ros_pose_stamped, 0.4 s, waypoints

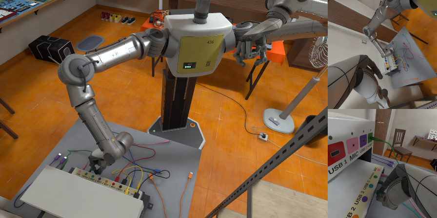R 490 -570 59, 34 -20 -92, -54 -84 -1, 0, tips 17 41 133, 17 62 135, 7 49 68, -11 46 60. L 431 49 558, 52 -2 -85, 12 99 5, 17, tips 16 -28 122, 18 -74 124, 6 -47 80, -11 -44 71. Base. Camera 879 -369 923, -63 17 -76, 21 98 4
right_pose: {position: {x: 0.4902, y: -0.5702, z: 0.0592}, orientation: {x: 0.940, y: -0.275, z: 0.194, w: 0.051}}
right_gripper: {position: 0.0000}
right_thumb: {thumb_x: 0.0172, thumb_y: 0.0415, thumb_z: 0.1328}
right_index: {index_x: 0.0172, index_y: 0.0625, index_z: 0.1349}
right_middle: {middle_x: 0.0070, middle_y: 0.0485, middle_z: 0.0676}
right_ring: {ring_x: -0.0113, ring_y: 0.0463, ring_z: 0.0602}
left_pose: {position: {x: 0.4315, y: 0.0490, z: 0.5576}, orientation: {x: 0.064, y: 0.961, z: 0.009, w: 0.270}}
left_gripper: {position: 0.0167}
left_thumb: {thumb_x: 0.0159, thumb_y: -0.0277, thumb_z: 0.1223}
left_index: {index_x: 0.0176, index_y: -0.0744, index_z: 0.1240}
left_middle: {middle_x: 0.0064, middle_y: -0.0468, middle_z: 0.0800}
left_ring: {ring_x: -0.0109, ring_y: -0.0436, ring_z: 0.0710}
base: {forward: 0.0000, left: 0.0000, turn_left: 0.000}

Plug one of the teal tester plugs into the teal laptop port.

right_pose: {position: {x: 0.4939, y: -0.5734, z: 0.0597}, orientation: {x: 0.945, y: -0.259, z: 0.195, w: 0.046}}
right_thumb: {thumb_x: 0.0221, thumb_y: 0.0801, thumb_z: 0.1099}
right_index: {index_x: 0.0261, index_y: 0.0212, index_z: 0.1098}
right_middle: {middle_x: 0.0070, middle_y: 0.0477, middle_z: 0.0681}
right_ring: {ring_x: -0.0112, ring_y: 0.0455, ring_z: 0.0608}
left_pose: {position: {x: 0.4319, y: 0.0494, z: 0.5579}, orientation: {x: 0.063, y: 0.961, z: 0.011, w: 0.270}}
left_gripper: {position: 0.0174}
left_thumb: {thumb_x: 0.0162, thumb_y: -0.0280, thumb_z: 0.1224}
left_index: {index_x: 0.0177, index_y: -0.0736, index_z: 0.1240}
left_middle: {middle_x: 0.0065, middle_y: -0.0466, middle_z: 0.0797}
left_ring: {ring_x: -0.0109, ring_y: -0.0436, ring_z: 0.0711}
base: {forward: 0.0002, left: -0.0001, turn_left: 0.001}
